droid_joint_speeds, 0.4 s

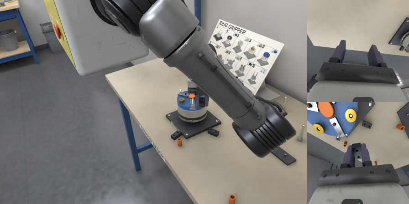R joints 32 29 -74 122 38 -100 29, 301 -70 169, 1 0 -100, 78 -63 1, 20. L joints 48 74 -79 124 64 -73 50, 351 358 229, 0 0 -100, -6 -100 0, 60. Torso joints 597. Base. Camera -140 -662 698, 32 75 -58, 88 -46 -11

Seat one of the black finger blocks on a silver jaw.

[0.27, -0.31, -0.21, -0.09, 0.17, -0.09, 0.04, 1.00, 0.00, 0.00, 0.00, 0.01, 0.00, 0.00, 0.00, 0.36, -0.001, 0.000, 0.000, 0.000]
